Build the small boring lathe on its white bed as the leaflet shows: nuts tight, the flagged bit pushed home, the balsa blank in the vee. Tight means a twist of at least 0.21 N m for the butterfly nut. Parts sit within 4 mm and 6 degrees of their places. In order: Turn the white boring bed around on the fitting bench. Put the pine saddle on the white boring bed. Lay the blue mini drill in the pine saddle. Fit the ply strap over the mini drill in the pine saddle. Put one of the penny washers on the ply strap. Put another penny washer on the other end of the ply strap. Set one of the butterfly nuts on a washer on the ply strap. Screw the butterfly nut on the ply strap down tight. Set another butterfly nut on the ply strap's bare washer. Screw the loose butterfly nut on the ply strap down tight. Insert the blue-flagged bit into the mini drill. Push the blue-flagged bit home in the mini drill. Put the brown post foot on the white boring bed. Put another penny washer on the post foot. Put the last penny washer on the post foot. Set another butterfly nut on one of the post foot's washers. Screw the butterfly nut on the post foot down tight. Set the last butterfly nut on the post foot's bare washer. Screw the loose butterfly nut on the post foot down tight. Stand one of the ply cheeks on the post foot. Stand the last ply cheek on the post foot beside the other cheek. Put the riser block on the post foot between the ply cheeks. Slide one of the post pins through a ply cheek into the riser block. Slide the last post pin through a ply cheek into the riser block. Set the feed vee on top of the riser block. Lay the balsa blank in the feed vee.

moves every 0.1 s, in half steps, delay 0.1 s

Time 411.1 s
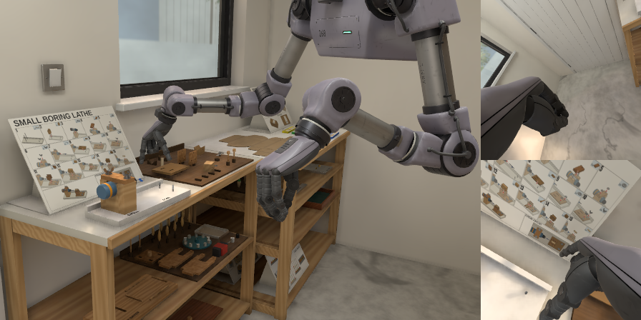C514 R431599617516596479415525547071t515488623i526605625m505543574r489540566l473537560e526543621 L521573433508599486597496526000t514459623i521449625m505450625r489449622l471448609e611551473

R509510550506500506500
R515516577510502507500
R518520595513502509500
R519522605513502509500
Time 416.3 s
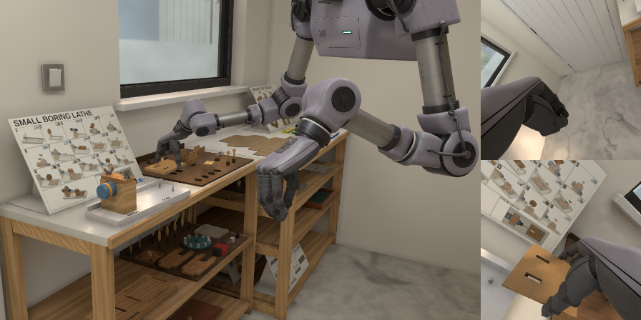C514 R440605627499600501416499555059t515496625i525596627m505545563r488542556l472540551e542545624 L521572433508599485596496526000t514459623i521449625m505450625r489449622l471448609e611551473

R503502392500504500500
R503510398500504500500
R502518410
R497522424
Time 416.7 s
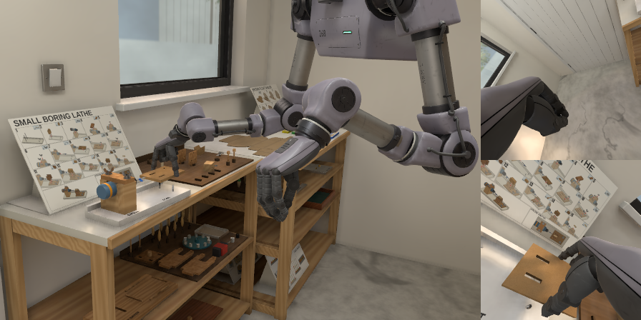C514 R441606605499600501418499557059t515496625i525596627m505545563r488542556l472540551e543553604 L521572433508599485596496526000t514459623i521449625m505450625r489449622l471448609e611551473

R492526444
R492524464
R495514484
hold
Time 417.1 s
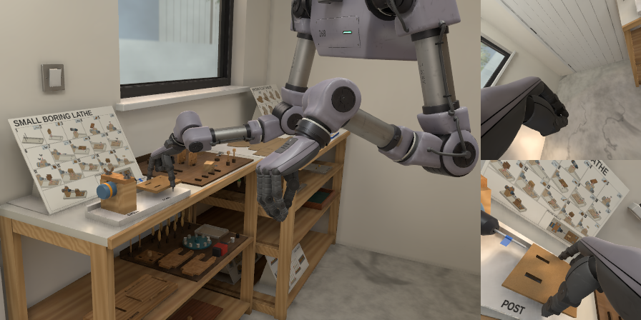C514 R439611594499600501418499557059t515496625i525596627m505545563r488542556l472540551e541554592 L521572433508599485596496526000t514459623i521449625m505450625r489449622l471448609e611551473

hold
hold
hold
R500502502496500502500
R500504502492498503500
